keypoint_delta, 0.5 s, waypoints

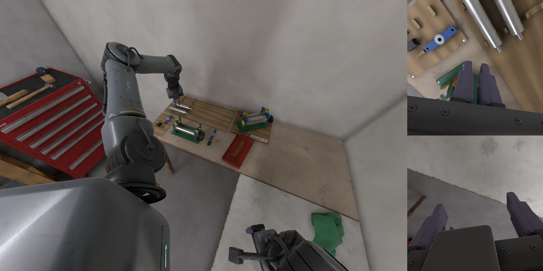R 154 512 -28, 0 100 0, 15 0 -99, 94. L -183 600 748, -3 99 11, 93 -2 36, 12. Base. Head 82 52. Camera 754, 0 79 61, 100 0 0

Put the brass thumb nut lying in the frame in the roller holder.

R500500500 L528500446484502480489497504 B500500500 E499500
